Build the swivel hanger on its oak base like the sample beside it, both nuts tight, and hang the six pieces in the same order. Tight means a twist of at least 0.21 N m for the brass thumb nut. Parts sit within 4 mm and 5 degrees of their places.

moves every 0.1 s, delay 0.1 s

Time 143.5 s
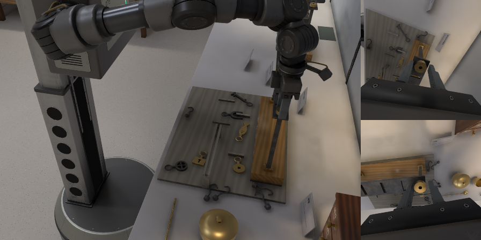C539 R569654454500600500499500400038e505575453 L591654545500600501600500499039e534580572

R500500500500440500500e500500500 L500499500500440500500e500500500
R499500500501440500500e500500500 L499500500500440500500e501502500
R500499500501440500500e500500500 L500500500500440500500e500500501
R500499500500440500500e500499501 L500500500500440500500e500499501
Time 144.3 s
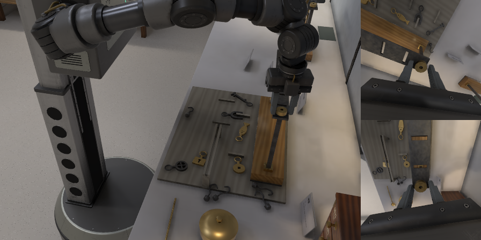C539 R569654454500600500600500505034e505574453 L591654545500600500496500600033e534580572

R499500500500497500494 L500499501500497500494
R500499500500505500500 L500499500500504500500
R500499500500524500494 L500499500500524500494
R500499500500545500500e504512499 L499499500500545500500
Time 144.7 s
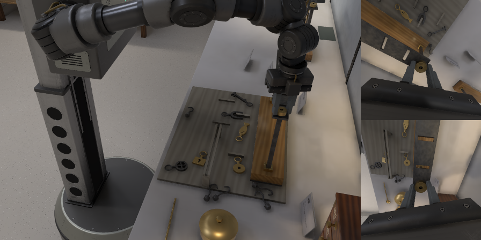C539 R569654455500600500600500506028e505573453 L591654545500600501494499600029e533580572

R500499500500557500494 L499499500500557500494
R499499500500560500500 L499499500500560500500e499494503
R499499500499560500500e501505500 L499499501500560500500e500499501
R499499500499560500500e500499500 L500499500500559500500e500501500
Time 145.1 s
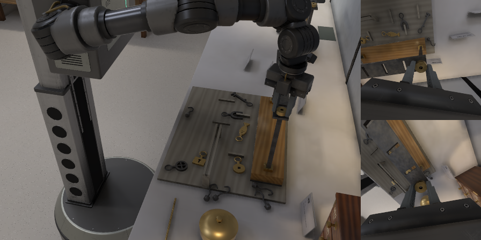C539 R569654455500600500576500435028e506578453 L591654545500600500566500575028e533576574

R499499500500560500500e499498500 L499499501500560500500e501500500
R500499500500559500500e500499499 L499499501500560500500e500500500
R500499500500560500500e500499500 L500499500500561500500e500500500
R500499500499561500500e500499500 L500499500500561500500e499500498
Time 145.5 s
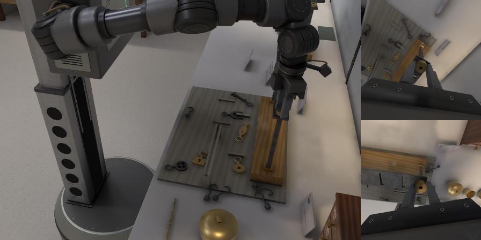C539 R569654455500600500503500400028e506578453 L591654545500600500600500502028e533577574

R499499500499560500500e500499500 L500499500500560500500e499500499
R499499500499560500500e500500500 L499499500500560500500e499499500
R499499500500560500500e500500500 L499499500500560500500e500500500
R499499500500560500500e500499500 L499499500500560500500e500500500
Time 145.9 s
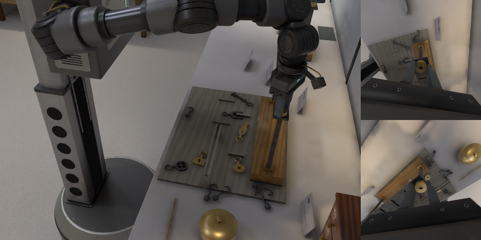C539 R569654455500600500428500431028e506578453 L591654545500600500568500427028e533577574

R499499500500560500500e500499501 L500499500500560500500e500500500
R499499500500561500500e500501501 L500499500500560500500e500499500
R499499500500560500500e500501501 L500499500500560500500e500500500
R499499500500560500500e500500501 L499499500500560500500e500499500
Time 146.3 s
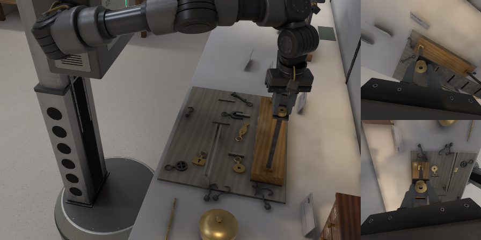C539 R569654455500600500400500507028e506578453 L591654545500600500492500400028e533577574

R499499500500560500500e500499501 L499499500500560499500e501499500
R499499500500560500500e500499501 L499499500500560499500e501499500
R499498500500560500500e500499501 L500499500500560500500e500499499
R499498500499560500500e500499501 L500499500500561500500e499499499
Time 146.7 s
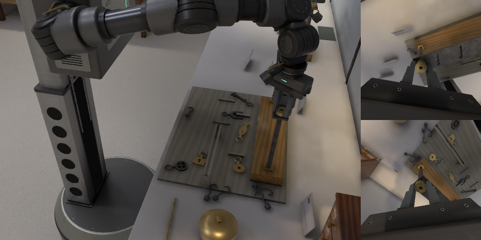C539 R569654455500600500438500579028e506578453 L591654545500600500421500439028e533576574

R500498500499560500500e500499501 L500499500500560500500e499499500
R499498500500560500500e500499500 L499499500500560500500e500499500
R499498500500560500500 L499499500500560500500e499497501
R499498500500557500500e501504501 L499498500500557500500
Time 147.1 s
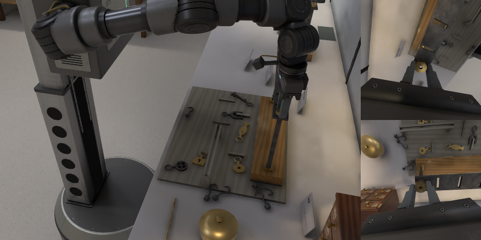C539 R569654454500600500517500599028e506578453 L591654545500600501402500518028e533576574

R499498500500537500500 L499498500500537500500
R499498500500516500500
hold
L499498500500500500500
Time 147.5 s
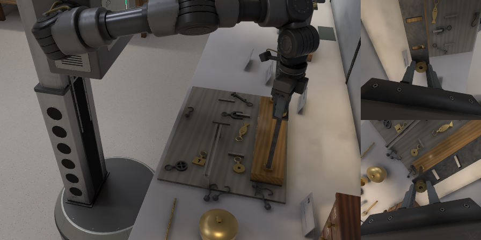C539 R569654454499600500557500582028e507580453 L591654545500600501418500557028e532574574

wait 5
R499497500500500499511 L499497500500500500511
R499497500500497499500 L499497500500497500500
R498498500500478500500 L499498500500478500500
R499501501500456500500 L499500500500456500500
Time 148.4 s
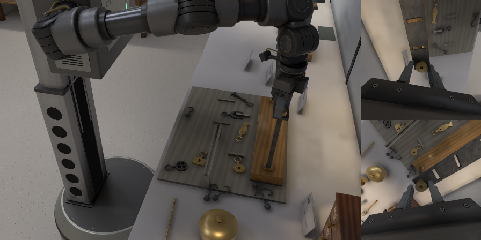C539 R569654454500600500556500583039e507579452 L591654545500600500417500556039e532574574

R500501501500442500500 L500501501500443500500
R500500500500440500500 L500501501500440500500
R499499500500440500500 L499501501500440500500e503511497
R499500500500440500500e499497502 L499499500500440500500e502503499
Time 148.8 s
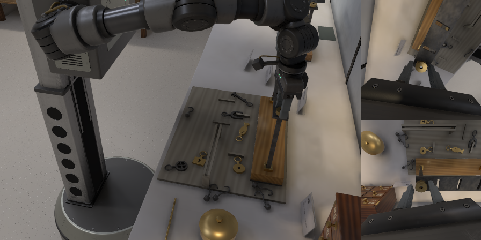C539 R569654455500600500490500599039e505575452 L591654545500600500400500491039e533578573

R499500500500440500500e501502501 L499499500500440499500e500499500
R500501500500440500500e501503501 L500500500501440500500e499499500
R501499500500440500500e500500501 L500500500500440500500e500499499
R500499500500440500500e500500501 L500499500500440500500e500499500
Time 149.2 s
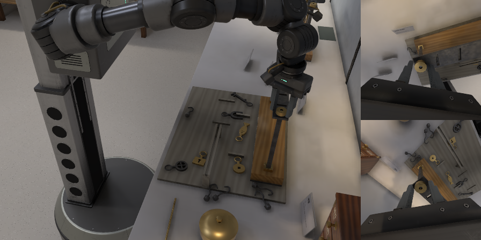C539 R569654454500600500419500559039e505574452 L591654545500600500441500420039e534579573

R499500500500440500500e500500500 L500500500500440499500e500500501
R500500500500440500500e500500500 L500500500500440499500e500501500
R500499500500441500500e500501500 L500500500500440500500e500499500
R500500500500440500500e500500499 L500500500500440500500e499500500
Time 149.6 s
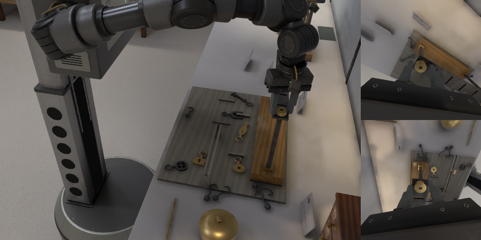C539 R569654454500600500402500480039e505574453 L591654545500600500519500402039e534579573

R500500500500439500500e499500499 L500499500500440500500e500500500
R500499500500440500500e499499499 L499499500500440500500e500501500
R500499500500440500500e500500499 L499499500500440500500e499501500
R500500500500440500500e500501499 L500500500500440500500e499500500
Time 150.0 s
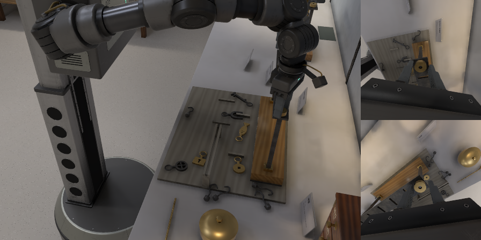C539 R569654454500600500449500414039e505574453 L591654545500600500586500448039e534579573

R500500500500440500500e500500499 L500500500500440500500e499500500
R500500500500440500500e500499500 L500500500500440500500e500500500
R500499500500439500500e500499500 L499500500500439500500e500500501
R500500500500439500500e500500500 L499500500500439500500e500500501
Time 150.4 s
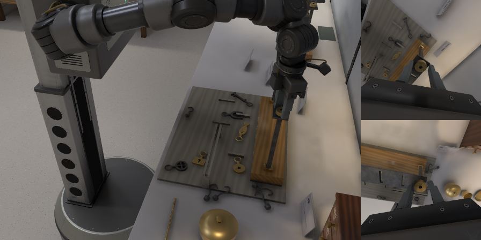C539 R569654454500600500529500404039e505574453 L591654545500600500596500528039e534579572

R500500501500439500500e500501500 L500500500500439499500e500500500
R499500500500441500500e500500500 L500499500500440499500e501499500
R499500500501440501500e500500500 L500499500500440500500e500502499
R500500500501444501494 L500500501500444500494e500502498
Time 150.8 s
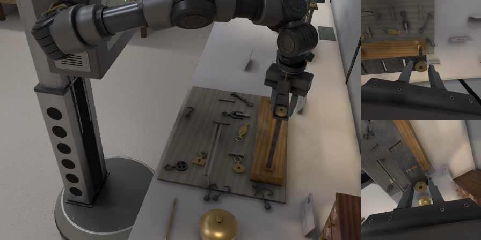C539 R569654455500600500591500458039e505574452 L591654545500600501543499590039e534579573

R500500500500463500500 L500501500500463500500
R500499501500483500494 L500500500500484500494
R500499500500497500494 L499499500500497500494
R500500500500505500500 L499499500500504500500
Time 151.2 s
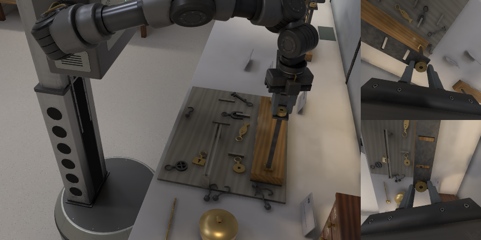C539 R569654455500600500599500511033e505573453 L591654545500600501490499600033e534580572

R499500500500524500494 L500500500500524500494
R499500500500545500500e504513497 L500500500500545500500
R500500500500557500494 L499500500500557500494
R500500500500560500500e504511500 L499500500500560501500e498493503
